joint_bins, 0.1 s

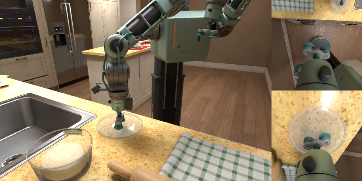R joints 110 -6 -53 100 -52 -14 106, 489 -447 29, 0 -1 -100, -95 32 0, 0. L joints 136 -2 74 90 56 -42 136, 450 -109 312, 4 -21 -98, -85 -52 7, 40. Torso joints 743. Camera 1032 -510 369, -91 21 -37, 23 97 -2

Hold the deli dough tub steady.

132 128 122 126 122 122 130 0 120 126 130 133 119 147 132 255 128
